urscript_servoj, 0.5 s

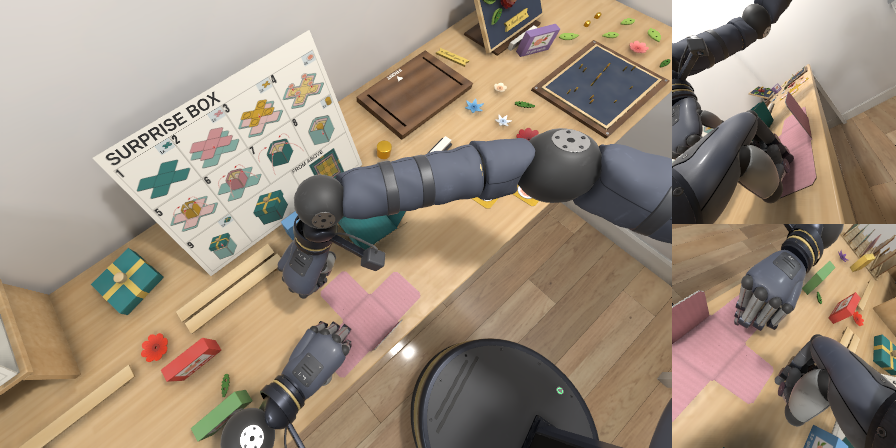R joints 80 2 -84 48 94 -71 -42, 608 44 49, -4 -26 -97, 7 96 -26, 0, tips 21 44 80, 17 48 125, 6 44 75, -10 40 66, -22 39 59. L joints 30 26 -22 79 100 -85 -77, 507 108 11, -4 -51 -86, 7 86 -51, 0, tips 21 -44 81, 18 -45 123, 6 -43 75, -10 -40 66, -23 -39 60. Torso joints 635. Base. Camera 462 134 653, 29 -30 -91, -80 -59 -6
servoj([1.3961, 0.0364, -1.4675, 0.8451, 1.6474, -1.2469, -0.7374]) # right
rq_move(255) # right
set_thumb([0.021, 0.044, 0.080]) # right
set_index([0.017, 0.048, 0.125]) # right
set_middle([0.006, 0.044, 0.075]) # right
set_ring([-0.010, 0.040, 0.066]) # right
set_little([-0.022, 0.039, 0.059]) # right
servoj([0.5305, 0.4569, -0.3875, 1.3850, 1.7378, -1.4758, -1.3357]) # left
rq_move(255) # left
set_thumb([0.021, -0.044, 0.081]) # left
set_index([0.018, -0.045, 0.123]) # left
set_middle([0.006, -0.043, 0.075]) # left
set_ring([-0.010, -0.040, 0.066]) # left
set_little([-0.023, -0.039, 0.060]) # left
set_torso([0.635])
set_base([0.000, 0.000, 0.0000])

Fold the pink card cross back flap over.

servoj([1.3497, -0.0391, -1.4565, 0.6655, 1.6415, -1.2259, -0.8551]) # right
set_thumb([0.021, 0.045, 0.080]) # right
set_middle([0.006, 0.043, 0.075]) # right
servoj([0.5295, 0.4512, -0.3945, 1.3658, 1.7260, -1.4716, -1.3499]) # left
set_thumb([0.021, -0.045, 0.081]) # left
set_index([0.016, -0.046, 0.123]) # left
set_middle([0.006, -0.043, 0.074]) # left
set_little([-0.022, -0.038, 0.060]) # left
